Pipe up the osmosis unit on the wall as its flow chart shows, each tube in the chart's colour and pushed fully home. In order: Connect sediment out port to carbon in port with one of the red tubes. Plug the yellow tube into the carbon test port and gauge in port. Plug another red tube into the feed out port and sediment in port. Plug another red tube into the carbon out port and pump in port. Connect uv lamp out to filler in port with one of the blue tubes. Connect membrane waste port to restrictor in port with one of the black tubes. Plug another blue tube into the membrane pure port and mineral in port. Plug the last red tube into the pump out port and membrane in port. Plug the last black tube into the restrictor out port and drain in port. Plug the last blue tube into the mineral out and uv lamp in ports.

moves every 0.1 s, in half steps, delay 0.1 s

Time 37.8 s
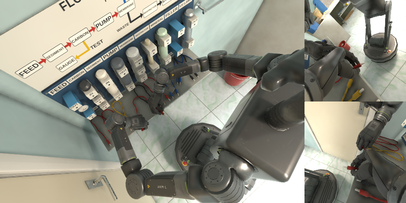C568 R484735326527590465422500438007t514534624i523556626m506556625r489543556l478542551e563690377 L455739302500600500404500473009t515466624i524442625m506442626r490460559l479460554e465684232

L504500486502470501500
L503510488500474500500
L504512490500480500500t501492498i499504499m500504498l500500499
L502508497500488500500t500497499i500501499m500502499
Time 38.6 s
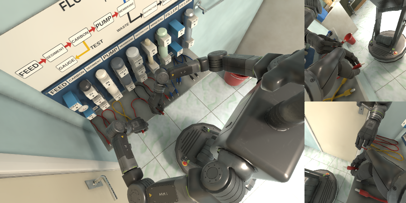C568 R484735326527590465422500438007t514534624i523556626m506556625r489543556l478542551e563690377 L455741300500600500411500455013t515468625i524440625m506440626r490459558l478459553e467685225

Lt500505500i500494500m500493500r500500501l501500501
Lr500500502l500500502
Ll500500503
Lt500501500m500499499r500500502l500500503
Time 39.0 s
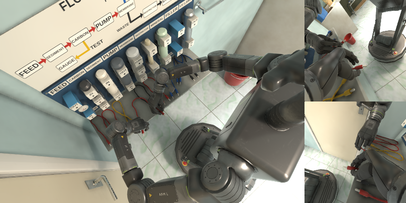C568 R484735326527590465422500438007t514534624i523556626m506556625r489543556l478542551e563690377 L455741300500600500411500455024t515473625i524434625m506433626r490459560l478459555e467685225

Lr500500502
Lr500500502l500500502
L502498501498500499500r500500502
L501500503488500493500r500500502
L499502509476500485500r500500502l501500501
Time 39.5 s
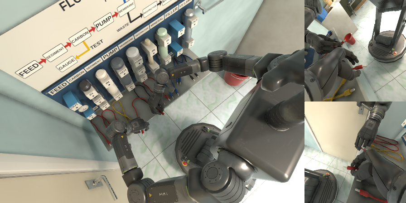C568 R484735326527590465422500438007t514534624i523556626m506556625r489543556l478542551e563690377 L455741300500600499411500455024t515473625i524434625m506434625r490459563l478460558e466685225

L496504514460500477500r500500502
L494508517449500475500r500500502
L495506516450500478500l500501501
L498504511460502485500
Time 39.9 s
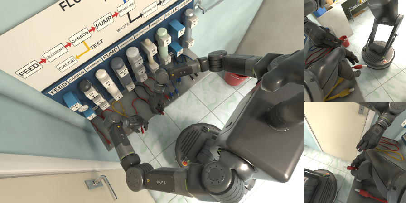C568 R483735326527590465422500438007t514534624i523556626m506556625r489543556l478542551e563690377 L455742302516594470411501454024t515473625i524434625m506434625r490460566l479460559e464684246

L500500504478500491500
R504496498 L502498501490500496500
hold
hold
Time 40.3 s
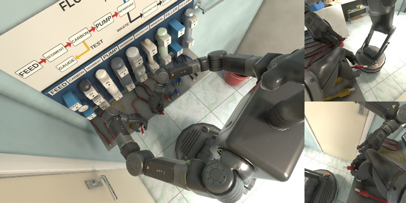C568 R484734326527590465422500438007t514534624i523556626m506556625r489543556l478542551e563690377 L454742302520589460411500455024t515473625i524434625m506434625r490460566l478461559e465682253

Rt503512496i499493497m500496498
hold
hold
L503498499502510501500
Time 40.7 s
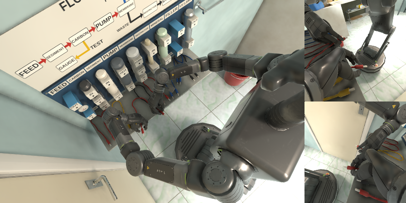C568 R484734326527590465422500438007t515535624i524556626m506557626r489543556l478542551e563690377 L454742302520589460411500455024t515473625i524434625m506434625r490460566l478461559e465682253

L506500499503520502500
L506500499503528502500
L506500499503528502500
L504498500502518501500e496488514
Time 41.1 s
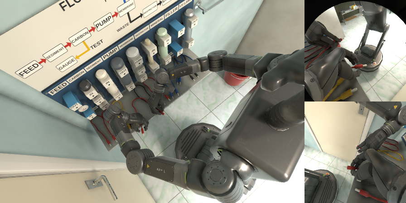C568 R484734326527590465422500438007t515535624i524556626m506557626r489543556l478542551e563690377 L454743302513591460405500468024t515473625i524434625m506434625r490460566l478461559e465682256

hold
hold
Lt500496500i500503500m500502500
Lt500494500i500505500m500504500
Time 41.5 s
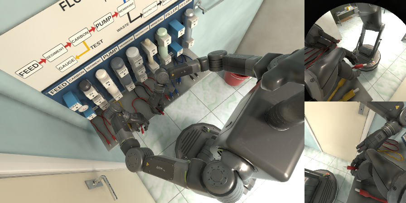C568 R484734326527590465422500438007t515535624i524556626m506557626r489543556l478542551e563690377 L455743302512591459404500472023t515472625i524435625m506434625r490460566l478461559e464680256

hold
Lt500495500i500505500m500504500
Lt500495500i500505500m500504500
Lt500495500i500505500m500504500
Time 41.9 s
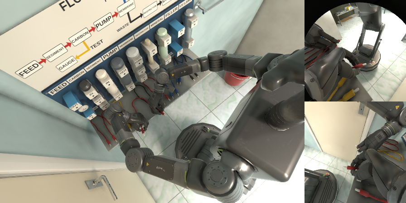C568 R484734326527590465422500438007t515535624i524556626m506557626r489543556l478542551e563690377 L455743302512591459404500472011t515466625i524441626m506439625r490460566l478461559e464680256

Lt500500499i500501500m500504501
Lm500504500
Lt501495499i499503499m500500499
Lt501490498i499505498m500501498r500500499l501500499
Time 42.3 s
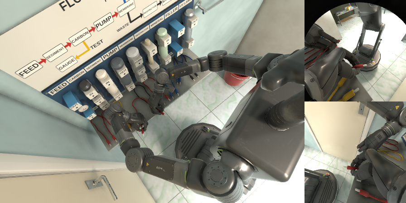C568 R484734326527590465422500438007t515535624i524556626m506557626r489543556l478542551e563690377 L455743302512591459404500472010t515467624i524442626m506442625r490460566l478461559e464680256

Lt501488497i499506498r500500497l501500497
Lt501490497m500503498
Lm500504499r500500497
Lr500500497l500500498
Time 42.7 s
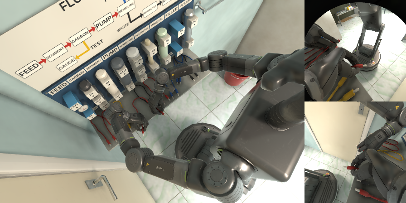C568 R484734326527590465422500438007t515535624i524556626m506557626r489543556l478542551e563690377 L455743302512591459404500472008t514464624i524442626m506441625r490460563l479460557e464680256

Ll500500498
Lm500504498r500500497l500499498
hold
Li499506498r500499497l500499498
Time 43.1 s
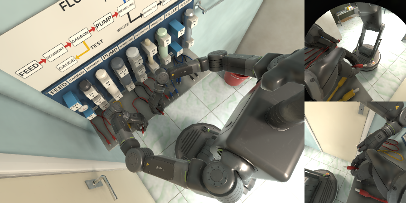C568 R484734326527590465422500438007t515535624i524556626m506557626r489543556l478542551e563690377 L455743302512591459404500472007t514464624i524442626m506441625r490460560l479460554e464680256

hold
hold
Lr499499499l500499498
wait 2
R506496494t503515495i498490496m499493497 L506494494t503488497i498508498m499505498r500499499
R512492489t503516495m499492497 L510490487
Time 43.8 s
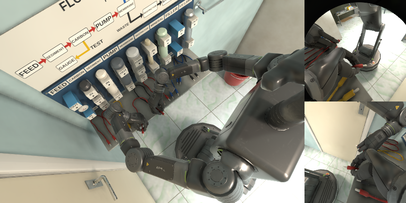C568 R484734326527590465422500438007t515535624i524556626m506557626r489543556l478542551e563690377 L455743302512591459404500472007t514464624i525442626m506441625r490458557l478458551e464680256

R518486478t503517494 L517484477t503487496r500499499e487492461
R522480472501500503500t502517494m500491496 L521478471503502499500i498508497
R523476463506494509500 L523466463512506500500
R521472459513486517500 L524454458525512501500i498509497m500506498
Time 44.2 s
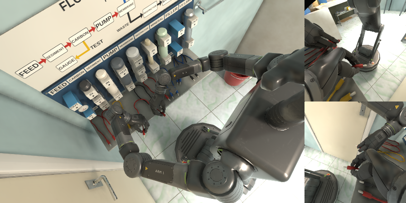C568 R487732322526590466422499438006t515535624i525556625m506556626r489543556l478542551e566691378 L457740297511591460404500473007t515464625i524442626m506442625r490457556l478458551e462679246

R514466455521474527500 L518438457541522502500t502486495m500506497
R508466453529466537500 L510428457554532503500t502484495i498511496m500507497
R497466456537454547500 L498418461567540509500t502481493
R489470460545446552500 L491414466576546514500
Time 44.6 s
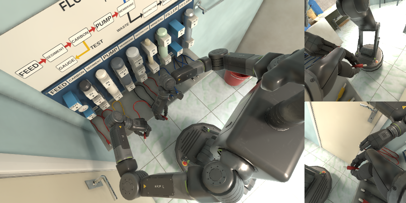C568 R488727314513598484434496425006t515535624i525556625m506556626r489543556l478542551e563688379 L460729290505599486401503489006t515464625i524442626m506442625r490457556l478458551e460675225

R479472470553438554500 L480408476583554521500m500507497
R471476475559432556500 L473408483588562529500
R465478480567424556500 L467404489590566537500
R464478482570420553500 L465404488588568543500
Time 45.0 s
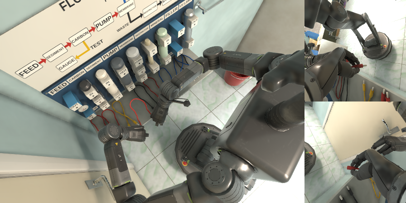C568 R482722309476596517471510405006t515535624i525556625m506556626r489543556l478542551e553681377 L455712288494591541404484522006t514463624i525442626m506442625r490457556l478458551e463666205

R461476483574416548500e431430478 L462400488586570554500
R461476483575416542500e432424474 L461402490582568561500
R461476483578416534500e433420468 L462404493575564566500
R462476486578416530500e444440461 L461406499566560567500
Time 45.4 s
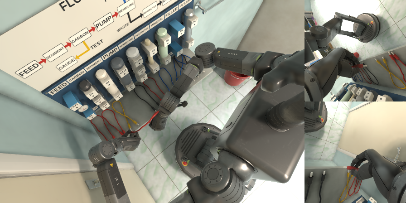C568 R473717306435569533513553416006t515535624i525556625m506556625r489543556l478542551e540667372 L447692287497553585433436538006t514463624i525442626m506442625r490457556l478458551e469656189

R460476492576420522500e460478454 L456414510556554568500
R460476496572426517500e475506456 L448420526549548566500t502487496i498508498m500505498
R454478509566434511500e483512463 L440434543538538557500
R446480525559442508500e485492479 L436446557530528547500i498508497
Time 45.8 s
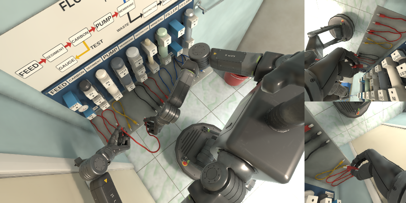C568 R464712304412543521534587465006t515535624i525556625m506556625r489543556l478542551e535665365 L439675290513521597479405524006t514463624i525442626m506441625r490457556l478458551e470655188

R439484545550452503500e486474492 L436464568519518533500t502486495m500506497
R436484557539462501500e491476499 L437476574511510521500t502484495i498509497m500507497
R438490565526474500500e500494504 L447488573504504509500t503483494i498510497
R442494570514484500500e505502508 L453494567t503485495
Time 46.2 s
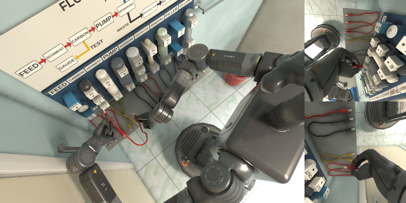C568 R453709310408537507538593501006t515535624i525556625m506556625r489543556l478542551e533661364 L428669301521513597500401514006t514463624i525442626m506441625r490457556l478458551e464661199

R449496570e504496509 L464498558500500500500t502486495i498509496
R455494564 L472496544t502487496i497509497m499506497
R464496553 L484498525
R473496540 L493496512
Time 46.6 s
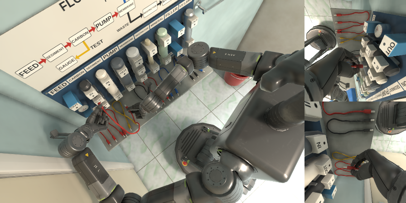C568 R442709323407538503538592509006t515535624i525556625m506556625r489543556l478542551e534661367 L420668312522513597501401513006t514463624i525442626m506441625r490457556l478458551e459664214

R486498522 Li498509497
hold
R502496501
hold
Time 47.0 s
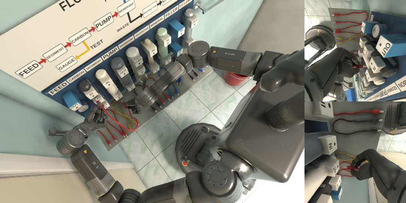C568 R438709328407537503538592509006t515535624i525556625m506556625r489543556l478542551e534660367 L418668314522513597501401513006t514463625i524442626m506441625r490457556l478458551e458664216

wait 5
R502498501502500501500t502521492i497489496m499490495 L501498503498498496500t503484494i498510496m500507497
R500498504 L500498504496498491500t503483494
R495498508501502503500 L495498508493496484500
R493498512501502503500t502521492 L493498512492496483500
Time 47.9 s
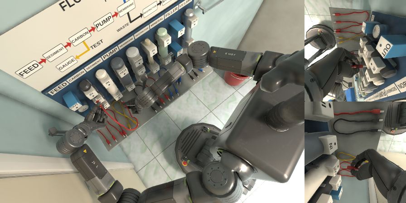C568 R438709329407537504537592510006t515535624i524556626m506555625r489543556l478542551e534660367 L418668314521514597499401514006t514463624i524442626m506441625r490457556l478458551e458663217

R490498515501502503500 L490498515494496487500
R490498515 L491498518497498493500m500508497
R490496515 L492498516
R492496514 L493496515
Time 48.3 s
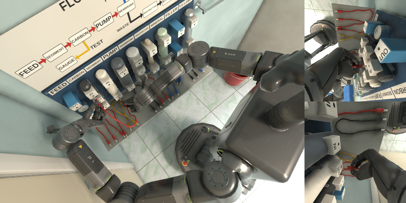C568 R435709332407536505536593510006t515535624i524556626m506555625r489543556l478542551e534660366 L415669317520515597489402518006t514463624i524442626m506441625r490457556l478458551e456662223

R494496513 L494496510
R496498510 L496496510
hold
L501496503500498500500t503483494i498511496
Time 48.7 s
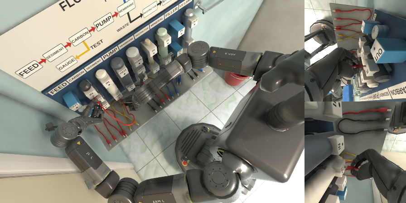C568 R434708333407536505536593510006t515535624i524556626m505556625r489543556l478542551e534660366 L414669319521515597489402518006t514463624i524442626m507441626r490457556l478458551e455662225

Lt503480493i497512496m499509496
Lt503478492i497513495m499510495
Lt504478491m499511495
Lt504478491
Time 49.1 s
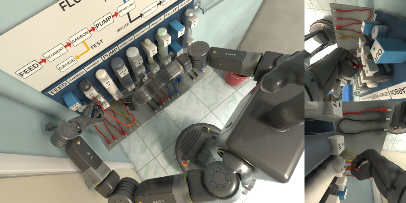C568 R434708333407536505536593510006t515535624i524556626m505556625r489543556l478542551e534660366 L414669319520515597489402518005t513462624i525442626m506441625r490457556l478458551e455662226

hold
R500498504t503524491i497487495m500488494 L501498506t504475489i496515494m500512494
R499498506t503525490 L499496506t505474489m500513494
R495496511i497486495 L495496511
R492496516m499487493 L493494515
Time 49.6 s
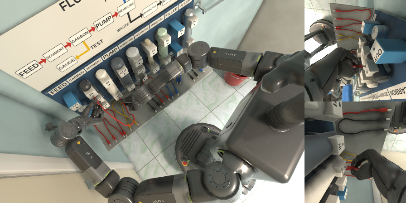C568 R434708333407536505536593510005t515535624i525556626m506556626r489543556l478542551e534660366 L414669319520516597489402518005t513462624i524442626m507441625r490457556l478458551e455662226

R488496519 L493494519
R487496520 L490494520
R489496517
L494496513
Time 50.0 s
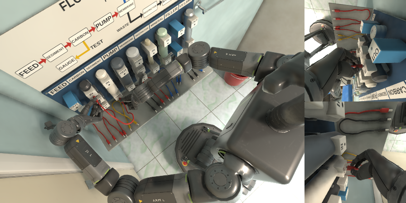C568 R433708335407536504536593509005t515535624i525556626m506555625r489543556l478542551e534660366 L413668320520516597489402518005t513462624i524442626m507441626r490457556l478458551e454661229

hold
hold
R495498511t505539480i494479490m499480489l501500501 L499496509t508461478i495523489m498520489
R499498506t507545472i493475487m498477485r500500501l500500501 L500496504t507463480i496521491m498519490
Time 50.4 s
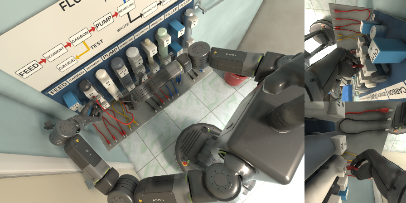C568 R433708335407536504536593509005t515536624i525556626m506556625r489543556l478542551e534660366 L413668320520516597489402518005t513462624i524442626m507441625r490457556l478458551e454661229

R501498503t505535482i495482491m499484490r500500502l501499502 L502498501t502487495i498507497m499507497
R504498498499504502500t502512495i498497497m500498497r501498505l501499503 L503496499500498500500t499501500i497498500m499500500
R503498495494514506500t500495500i499507499m500508499r501498508l500498504 L508496498497484498500t499502500i496496501m499499500
R505498492488526511500t499492501i499508500m499508500r500498506l500499503 L516496493490466496500t500502500i499497500m500498500
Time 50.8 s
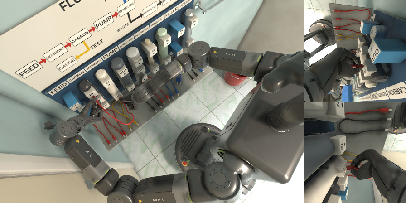C568 R433708335407535506536593508006t516536624i525558625m507558625r490542560l479541553e534660366 L413668320519516597488402518008t513463624i525442626m507439626r490457556l478458551e455661227

R510500485476546520500t500491501i499507500m499508500r500499505 L528494489487444494500t500502500i499497500m500498500
R511498479466560528500m499504501r500500502l500500502 L533494485486432492500t502499500i499506499m499502499r500503510l501503509
R509500475457568532500t500498500i500501500m500501500r500500501e498524477 L532494487489434491500t502499500m499502499
R507500478455566533500t500505500i500498500m500498500l501499504e492514476 L523496493493446493500i500507499
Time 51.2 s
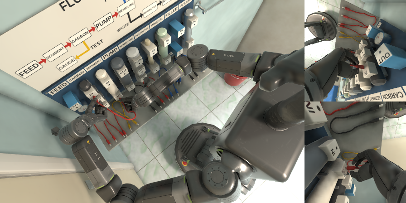C568 R434708333408526530522596483023t515528624i523566625m506566625r490540566l478540557e534666363 L415668318485524596477405520009t513465624i524442626m507439625r490460561l479461555e457661217

R503500483460554529500t500506500i500496500m500495500l501499503e490510478 L514498500498468496500t501500500i500506500
R502500489470540521500i500495500e493506484 L508498503499486497500i500505500
R501498494483522513500t500505500i500496500m500495500e494494491 L503498502i499506499m500499500
R504496498t500504500i500495500m500495500 Lt501489496i498507497m500505498l500500499
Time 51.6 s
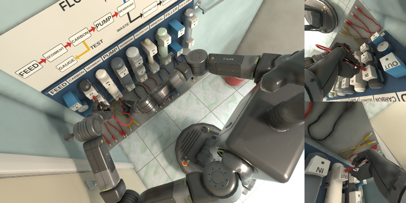C568 R434708331418521553496591458013t515533624i524561625m506561625r490540566l479539560e533666360 L417669317467526591471406517005t515464624i525448626m506440625r490460566l479461560e457661216

Rt500504500i500495500m500495500 Lt504467485i495517492m499515493r500499498l500500498
R503496502t500504500i500495500m500495500 L502496504t504470486i495515493m499514494r500500497l501500497
Rt500504500i500495500m500495500 L500498504t504477490i497513494m500506497r500500497
R501498503t500505500i500495500m500495500 L499498506t503483493i499512495m500503499r500500497l501500497
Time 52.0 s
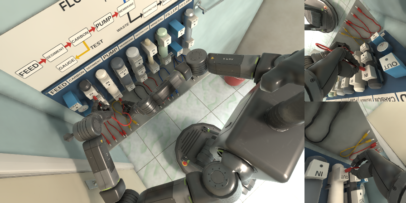C568 R434708330419520554494590457003t515538625i524556625m506556625r490540566l479539560e533666361 L416668317467526591471406517000t514460623i523449626m506447622r490460564l479461557e457660216

R499498506t500500499i500495500m500494500 L495498508t502489496i498507497m500500501l500499498
R496498510t500500499i500494499m500493499 L495498508t501495499i498502500m500498502r500499499
R496500514i500494499m500493499 L495500508t502497499l500499501
R497500517t501511497i499496498m500496497r500500499l500500499 Lr500500501
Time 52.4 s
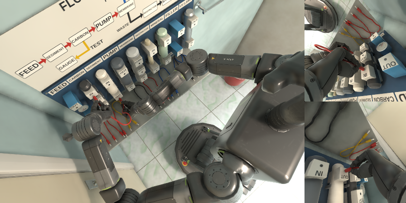C568 R434708330418520554494590457000t515537625i524551626m506552627r490540566l479539560e533666361 L415668317467526591471406517000t514457623i524452625m506445623r490460561l479460555e457660217

hold
R498498515r500500498l500501498 Lr500500501
hold
Rt501509498 Ll500501501
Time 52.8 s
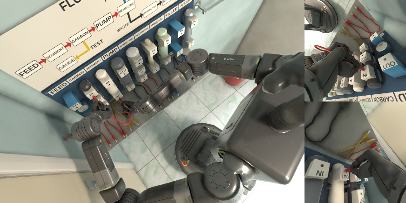C568 R434708331418520554494590457000t514540624i524550625m507552626r490540564l479540558e533666361 L415668317467526591471406517000t514458622i524451625m506445623r490460563l479460556e457660217

Rm499495498
R496500514 L498500511
R498502515 L495498511
R496502521t502509497i499499499m500494497 L493498515
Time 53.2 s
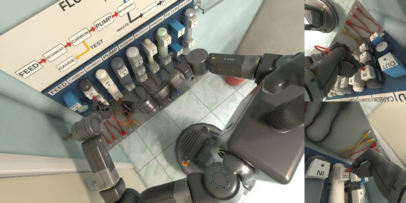C568 R435708331418520554494590457000t514541624i523547624m506553626r490540564l479540557e533666361 L415668317467527591471406517000t514458622i524451625m506445623r490459563l479461557e456660218

R493504526 L487496520
R488504535t502508498 L483496527
R482502540 L479498534
R478502543 L479500537
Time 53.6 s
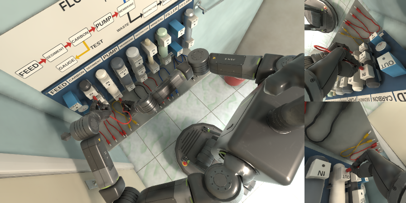C568 R435708332418520553494590457000t514542624i523547625m506553626r490540564l479540557e533666362 L414668318467527591471406517000t514456622i525450626m506443624r490459563l479461557e456660219

R476502546 L478500538
R476504546 L478502536
L483504532t501497500i498506498m500506498
Lt501495499m501507498
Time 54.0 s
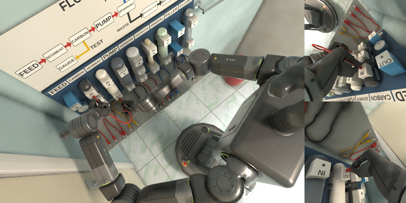C568 R434708332418521552495590456000t514542624i523548625m506554626r490540564l479540557e533666362 L413667320467527590471406518000t514457622i525451625m505439625r490459563l479461557e455660223

Lt502493498i497506498m501508498l500499499
hold
Lt502491497i497507497m501509497r500500499
R481504542
R485504540 Lt502489496i497508497m500511497
